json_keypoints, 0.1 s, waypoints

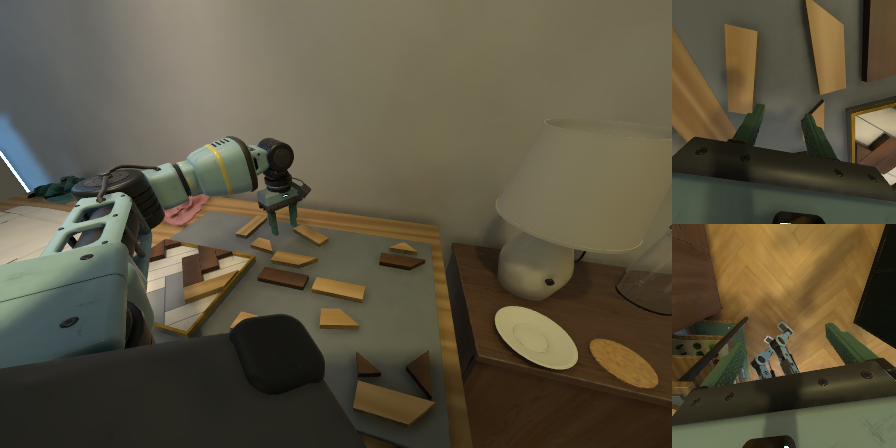R 286 -401 148, 1 -1 -100, -57 -82 0, 110. L 390 643 70, 0 1 -100, -98 -18 0, 53. Base. Head 55 32. Camera 174 73 448, 49 69 -53, 82 -57 0
{"right": {"points": [285.0, -399.9, 267.8, 323.5, -347.7, 147.7, 249.1, -454.4, 147.9]}, "left": {"points": [390.1, 642.3, 190.1, 354.0, 636.5, 70.1, 425.9, 649.5, 70.2]}, "base": [0.0, 0.0, 0.000], "head": [0.961, 0.559]}

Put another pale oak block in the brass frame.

{"right": {"points": [285.2, -400.4, 268.0, 323.5, -347.8, 148.0, 249.4, -454.6, 148.0]}, "left": {"points": [438.3, 633.0, 190.0, 402.6, 628.1, 69.8, 474.9, 638.6, 70.1]}, "base": [0.1, -0.1, 0.000], "head": [0.944, 0.561]}
